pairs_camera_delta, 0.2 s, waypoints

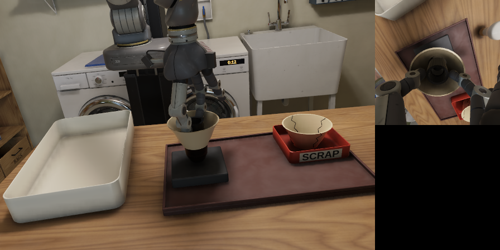R 12 -14 706, 12 90 42, 40 -43 81, 51, tips 0 -38 176, 30 124 157, 0 36 178, -30 122 159. Camera 440, -11 -90 -42

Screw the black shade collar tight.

position x=+0 y=-1 z=+0 rotation rx=-2.3 ry=-18.9 rz=-8.9 grip=-3 thumb thumb_x=+0 thumb_y=+2 thumb_z=+0 index index_x=+0 index_y=+0 index_z=+0 middle middle_x=+0 middle_y=-3 middle_z=+0 ring ring_x=+0 ring_y=+2 ring_z=-2
